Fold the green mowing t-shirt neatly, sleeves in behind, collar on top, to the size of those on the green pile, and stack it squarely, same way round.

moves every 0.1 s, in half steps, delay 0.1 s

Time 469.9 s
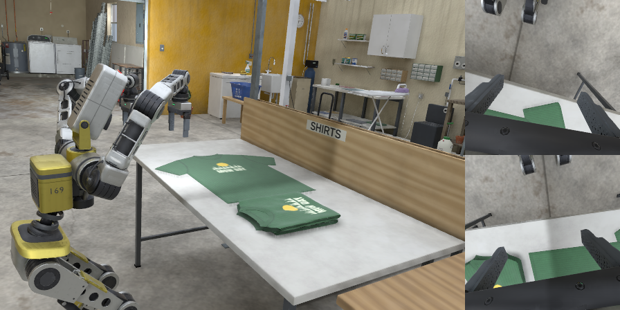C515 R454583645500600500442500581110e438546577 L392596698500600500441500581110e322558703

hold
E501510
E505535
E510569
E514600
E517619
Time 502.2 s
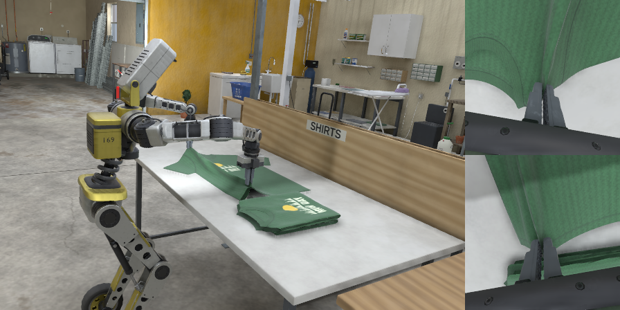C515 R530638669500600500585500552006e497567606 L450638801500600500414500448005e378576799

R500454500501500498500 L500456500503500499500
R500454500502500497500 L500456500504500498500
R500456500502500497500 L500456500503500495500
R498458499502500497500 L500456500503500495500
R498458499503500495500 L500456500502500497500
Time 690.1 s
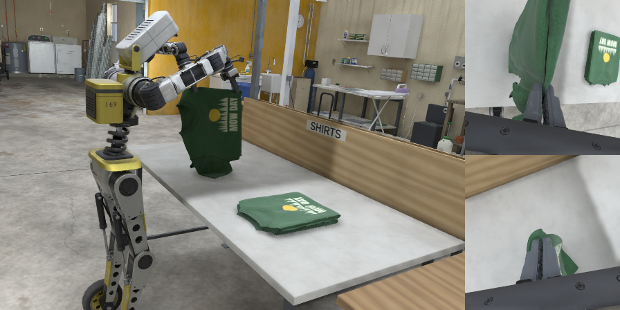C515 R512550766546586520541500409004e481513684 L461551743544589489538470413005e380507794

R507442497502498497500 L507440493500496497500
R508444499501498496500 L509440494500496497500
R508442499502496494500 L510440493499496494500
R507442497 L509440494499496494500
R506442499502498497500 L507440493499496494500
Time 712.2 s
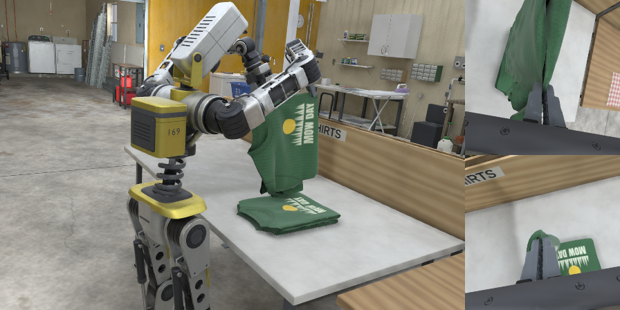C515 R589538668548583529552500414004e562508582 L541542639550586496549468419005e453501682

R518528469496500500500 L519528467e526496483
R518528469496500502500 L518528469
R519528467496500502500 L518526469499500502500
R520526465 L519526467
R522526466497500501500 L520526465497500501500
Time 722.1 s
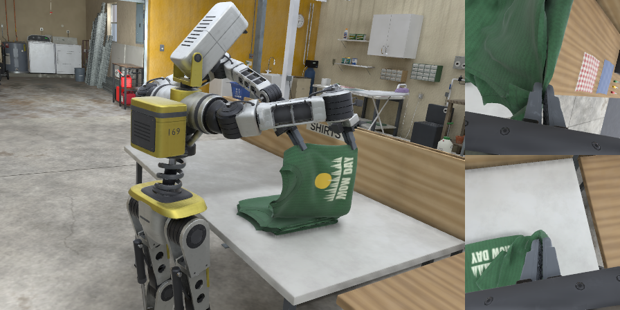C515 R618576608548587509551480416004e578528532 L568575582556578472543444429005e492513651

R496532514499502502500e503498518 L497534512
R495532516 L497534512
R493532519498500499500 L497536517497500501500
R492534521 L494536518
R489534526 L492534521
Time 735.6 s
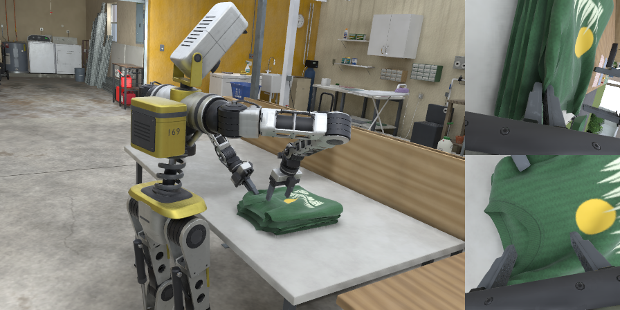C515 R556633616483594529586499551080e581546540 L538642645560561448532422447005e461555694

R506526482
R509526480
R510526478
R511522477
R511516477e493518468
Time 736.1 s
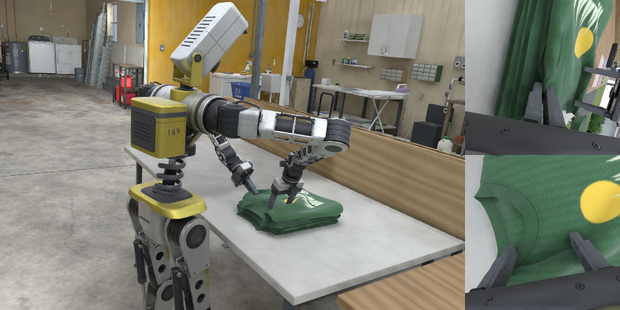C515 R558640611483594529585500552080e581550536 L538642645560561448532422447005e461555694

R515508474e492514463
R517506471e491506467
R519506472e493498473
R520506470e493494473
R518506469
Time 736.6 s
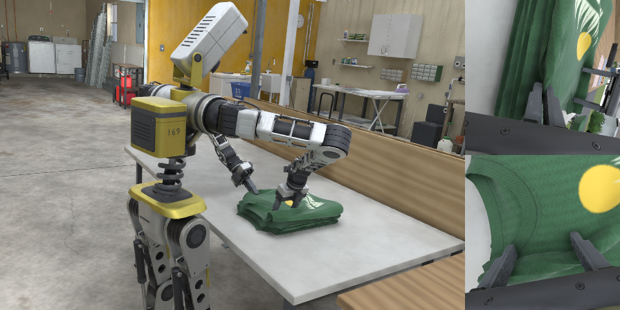C515 R562642605483594529585499552080e579552528 L538642645560560448532422447005e461555694

R518506469
R517506471499502502500
R515504474
R513504478
R511502481
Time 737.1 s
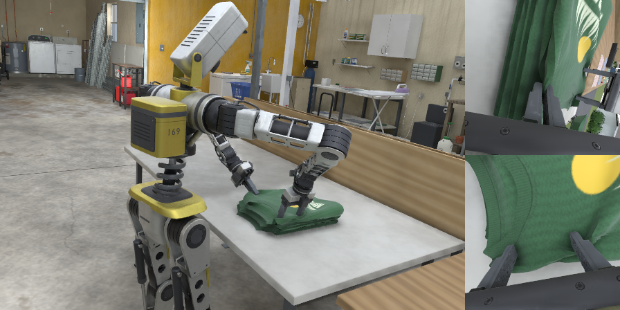C515 R566643597482594530585500552080e577551521 L538642644560560448532422447005e462555694

R510502487
R508502491
hold
hold
R502502497
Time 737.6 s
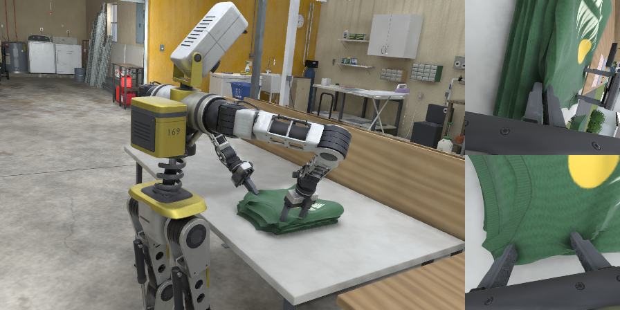C515 R568644594482594530585500552080e576551519 L538642644560560448532422447005e462555694

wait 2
R500496500
R499488502
R499474506
R496462511
R500454516
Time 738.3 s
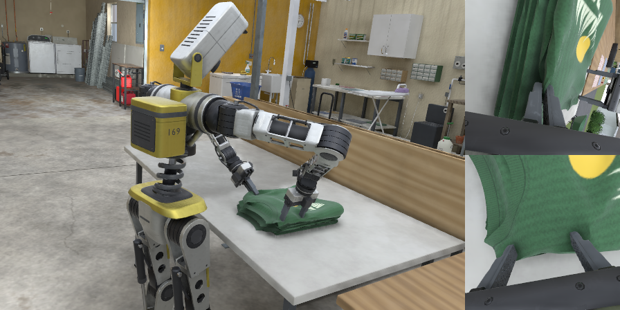C515 R568641595482594529586500552080e575551518 L538642645560561448532422447005e462555694

R508450518
R517452522
R525454524
R529462526501500498500
R530472524502500497500
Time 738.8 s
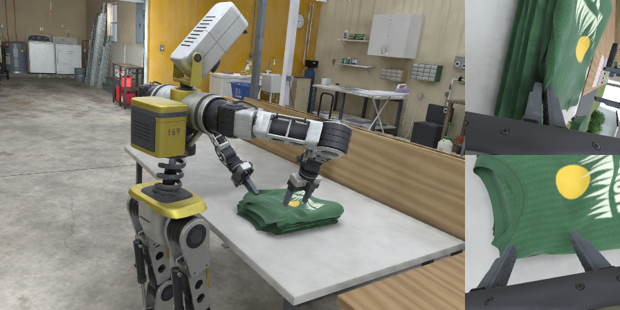C515 R571628600482594529586500552080e575548518 L538642645560561448532422447005e461555694

R530476524502502497500
R531478523502502497500
R533480524503502495500e504490516
R534484525503502495500e508490518
R539486525503502495500e507492520
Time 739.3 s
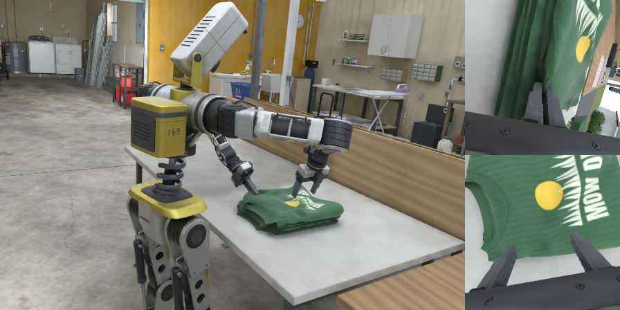C515 R579622606486594531586496551080e577546522 L538642645560561448532422447005e461555694

R539488525503502495500e508494523
R537490524
R534494522502502497500
R528498516502502497500
R519498511
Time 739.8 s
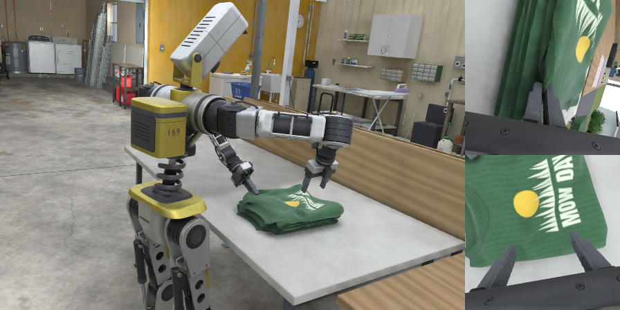C515 R589619612490594533587492549080e579544527 L538642645560561448532422447005e461555694

R510498506
R503500502
hold
hold
R497500505499498497500
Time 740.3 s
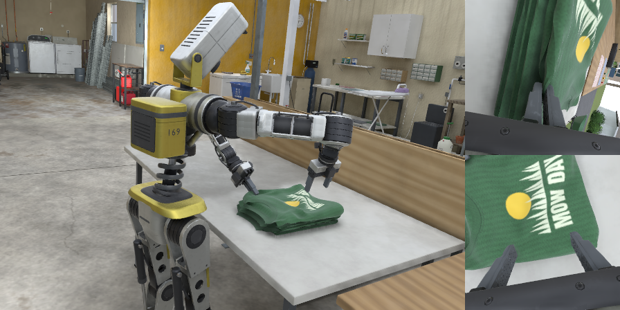C515 R591619614491594534587491549080e579545529 L538642645560560448532422447005e461555694

R495500513499494497500
R490502524496488495500
R488504532495484493500
R485504542493480489500
R484506548491478488503
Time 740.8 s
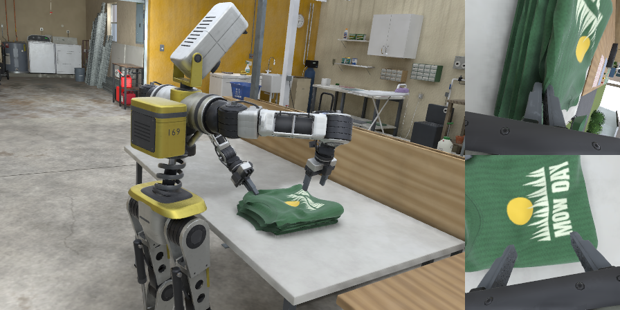C515 R589619620492595531581488557080e581544534 L538642645560561448532422447005e461555694

R483508553491474488500
R484510551489472487500 L500500500498500499500
R484512548490470485500
R486514545488470484500
R489516540488470484500e493494568
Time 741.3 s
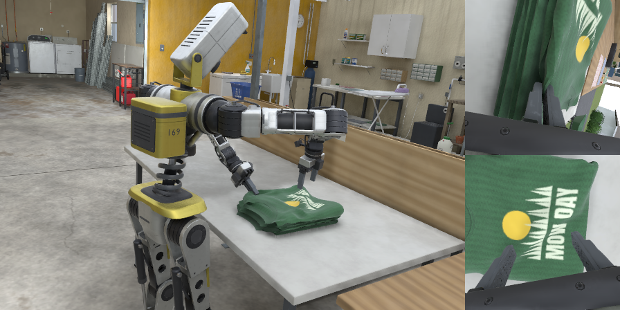C515 R585622633498598520563486577083e582544552 L538642645560560448532421447005e461555694

R493516535490470485503
R496516530490470485500
R499518522490470485500
R502518520490470485500
R504518514490472485500
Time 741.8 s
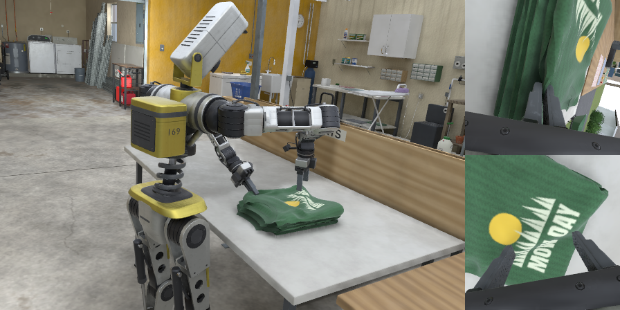C515 R583626641507599511537487592086e580544567 L538642645560560448532421447005e461555694

R507520508493480489500
R508524502497488494503
R510530499
R508532498
R508532498500500500500
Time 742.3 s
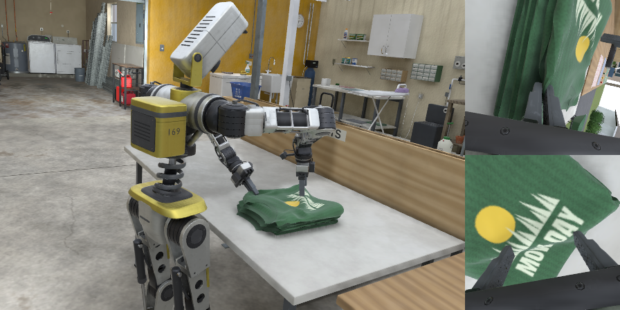C515 R585633642513599508524489597089e578546573 L538642645560560448532421447005e461555694

R511530497
R514526496
R516524496
R516520496
R517518494
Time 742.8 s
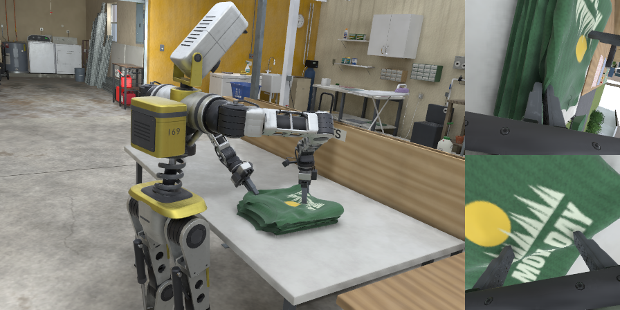C515 R589640641513599508524489597089e577551574 L538642645560560448532421447005e461555694

R519512495
R519510495
R518508497
R514506496
R511506497
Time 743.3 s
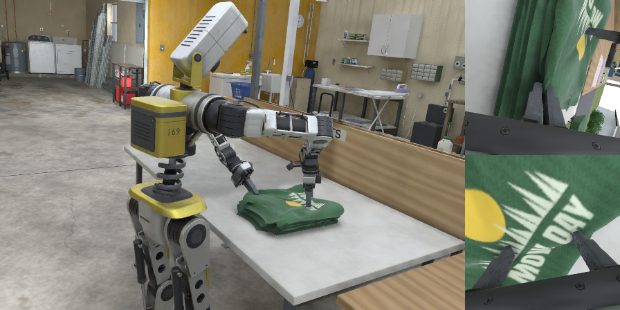C515 R593643640513599508524489597089e577553573 L538642645561560448532421447005e461555694

R508502498
R505490499
R503476499
R502460501
R503450499502504501500
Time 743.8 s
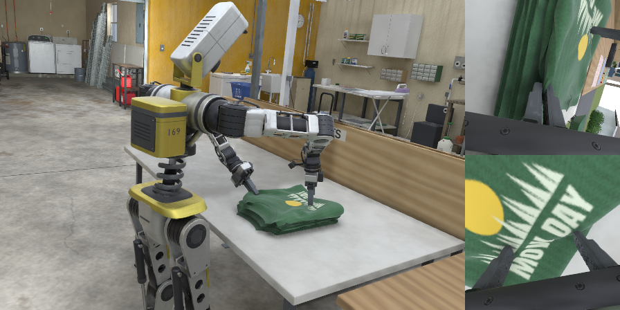C515 R594640640513599508524489597089e578552573 L538642645560560448532421447005e461555694

R504448498504510500500
R506456494508514502500
R508462491508516502500e506474474
R510464487508516502500
R512468484507516504500
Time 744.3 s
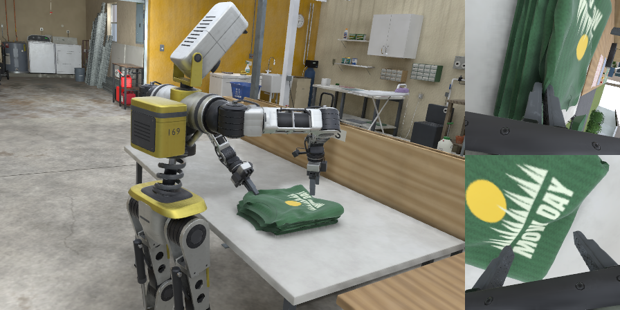C515 R596628638513598512534484593089e580546567 L538642645560560448532421447005e461555694

R516474481509516505500
R517480480510516503500
R516484477508516502500
R515490479506512501500
R511496485504508500500
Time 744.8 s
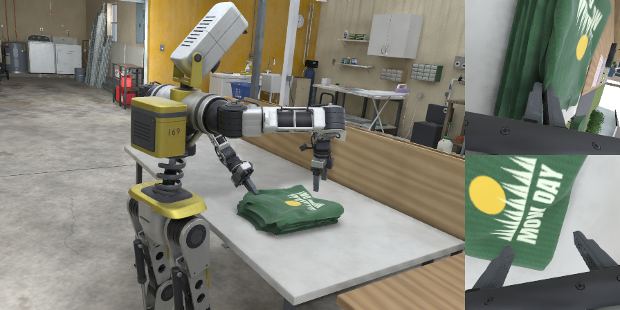C515 R600622633512598518548479585089e581542558 L538642645560560448532421447005e461555694

R507500492
hold
R500500500
hold
R499500502500500500493
R497500505
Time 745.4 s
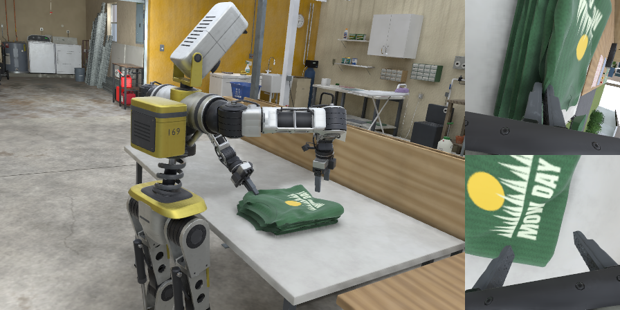C515 R601621632512597519550478584089e582542555 L538642645560560448532421447005e461555694

R494500510501502498488
R488500521503504499500
R485500530504506498489
R480502539505508496500
R477502544506510494489
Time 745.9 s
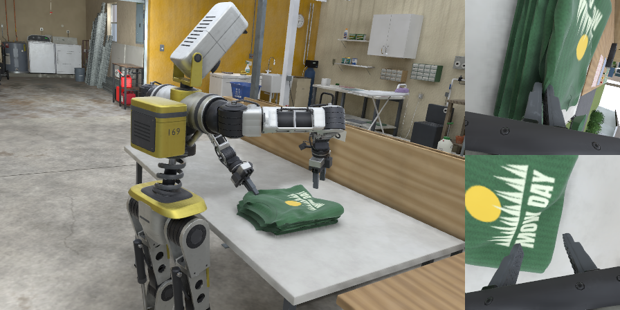C515 R598621637515597520552475582059e581542558 L538642645560560448532421447005e461555694

R476502546508510493500
R477504547508510493489
R478506545507510495500
R479506544507512495489e489498542
R481506540508512493500
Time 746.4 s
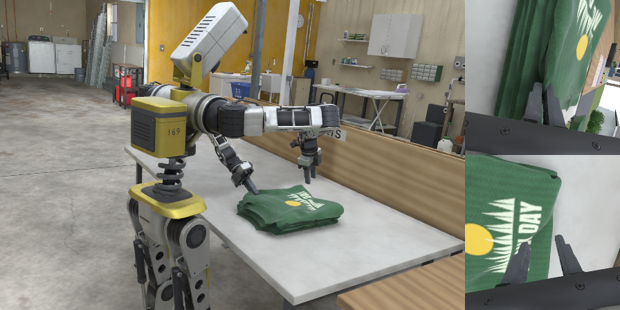C515 R592622649522594525558467574027e579543567 L538642645560560448532421447005e461555694

R483506537507510492488
R486510531506508494500
R490512529505506496500
R492520525
R490528524
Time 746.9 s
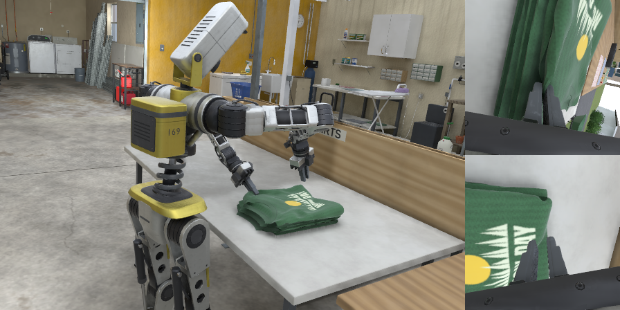C515 R588625658528592528562460568015e577544576 L538642645560560448532421447005e461555694

R492534521
R495536520
R495536520
R495534520
R497532517
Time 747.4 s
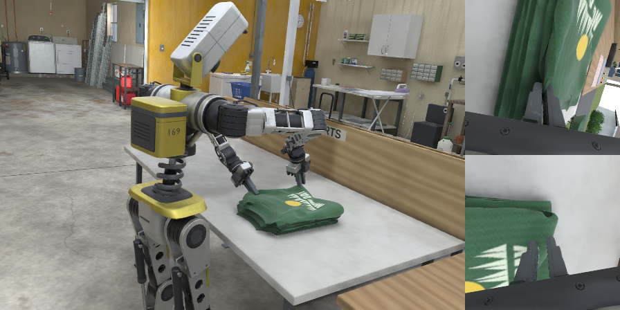C515 R587634664528592528562460568015e573550583 L538642645560560448532421447005e461555694

R497530517
R499526518
R497522517
R497518517
R496514519 L500500500500500500510
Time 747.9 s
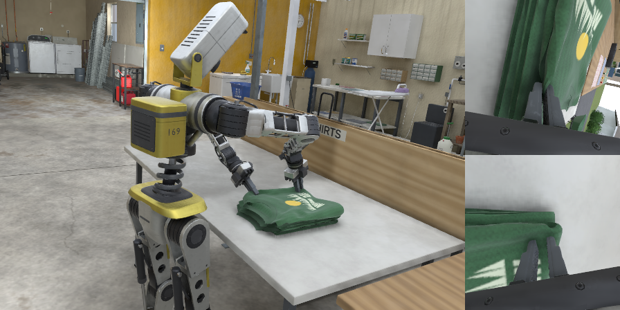C515 R586641668528592528562460568015e570556589 L538642645560560448532421447005e461555694

R495510516 L500498500
R496508514 L500496500500500500508
R497504512 L500496500
L500496500
R498504503
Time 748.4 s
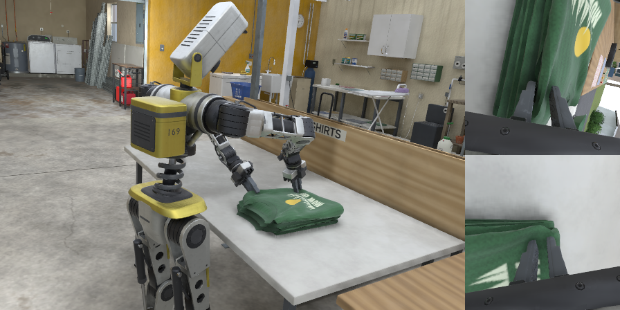C515 R585643671529592528562460568015e566559592 L538641644560560448532422447022e461554694

L499498502
L498498503
L496500507
L493500512
L492498518
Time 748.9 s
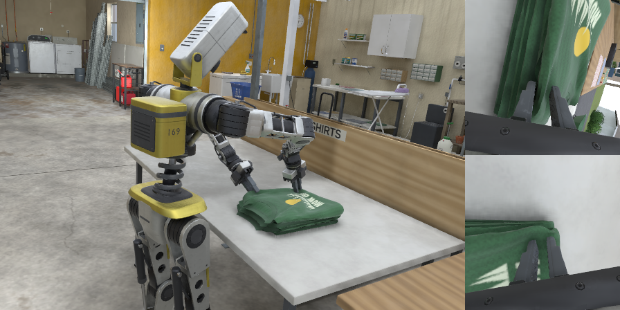C515 R585643672529592528562460568015e566559593 L537641645560560448532422447022e461554695

L487496522
L486496524
L487496522
L488494521
L489490519498500499500
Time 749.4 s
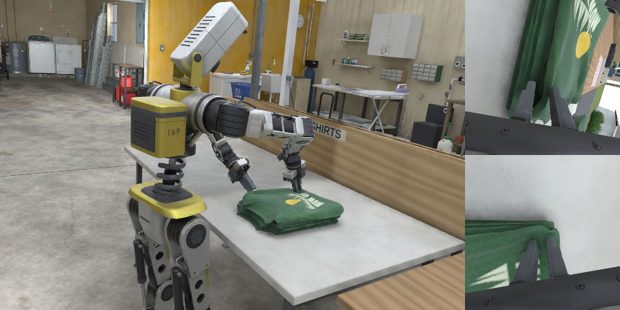C515 R585643672529592528562460568015e566559593 L534639651560560448532422447022e459550696

R499500502 L490486517497500498500
R499490502 L492484518497500498500
R498476499 L493482517497500498500
R499458495 L492482514497500498500
R499444490501502503500 L493480512497500498500
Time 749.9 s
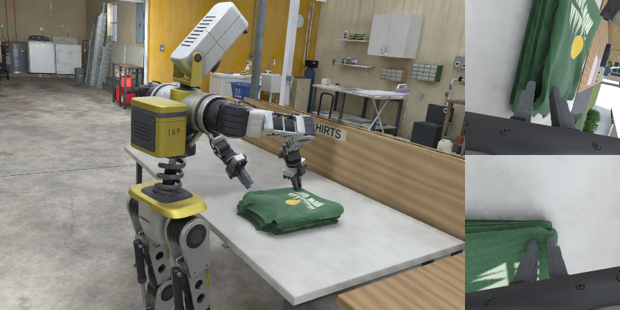C515 R585640671528592528562460568015e567558592 L531635656562558446531420449022e456547697

R497442485501502505500 L492480509
R499446478501504510500 L494480510498500499500
R500452472501504510500 L494480510497500498500e486486504
R503452467501504510500e524466459 L494478510e484486504
R503456460501504510500e523466453 L494476510497500498500e484486504
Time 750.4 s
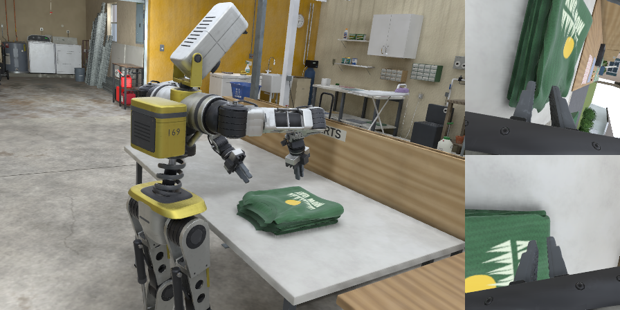C515 R585625666523593529566463566015e573549584 L529630659563555445529418451022e453542698

R505458456501504510500e521470452 L495474509e484488504
R506468450500502512500 L495478509498500499500e484490504
R508472447500502512500 L496478507498500499500e487486502
R508478442501504510500 L497480505497500498500e490488501
R508484442501504510500 L498482503e490490501
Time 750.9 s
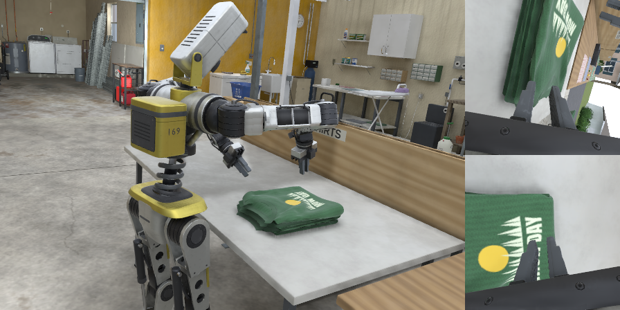C515 R586616653515594529571469563015e579541570 L528624661563553444529416453022e449539699

R507488453500502507500 L498486503e493490500
R506496466500500504500 L499492502e495498501
R503500483 L499496502
hold
hold
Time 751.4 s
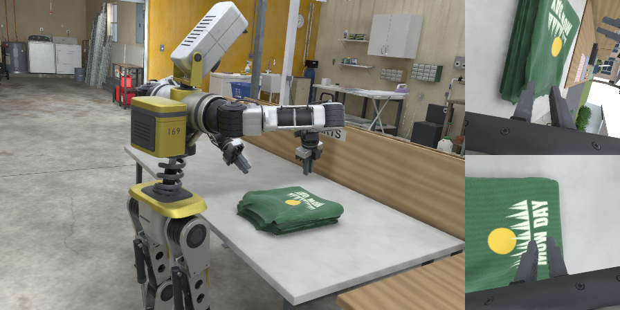C515 R588614644511595530573472562015e581540559 L528621661563552443528416454022e447537699

hold
hold
L503498502
L509496505502496497500
L517490510505488491500
L522486518509482489500
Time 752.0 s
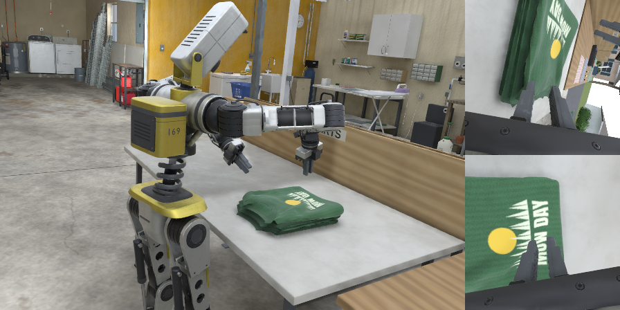C515 R588614644511595529573472562015e581540559 L529620662566552445528416453022e446537700

L523482527511478488500
L521478535515476490500e458520508
L513476545517472494500e445522507
L502474552520472498500
L486476556520474505500e428530504
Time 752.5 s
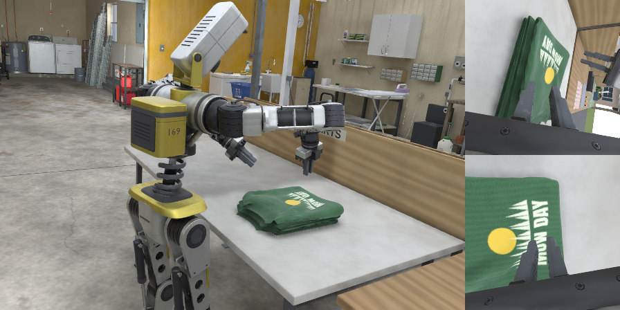C515 R588614644511595529573472562015e581540559 L534615671579552468532420449022e435543702

L469474558522478510500e426522501
L448480553522486518500e422522491
L432482546521492524500e419522488
R500498500 L420480534519500527500e421512484
L409480521517506531500e426512480
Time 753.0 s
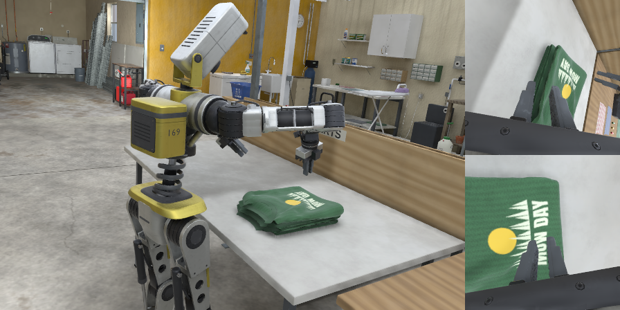C515 R588614644511595529573472562015e581540559 L521609685574567491550437441022e415549701

L403480511515514530500e428508477
L401482503511518529500e433500475
L407482497510520527500e441496475
L415482490508522523500e454498476
L428484488504522521500e463496481
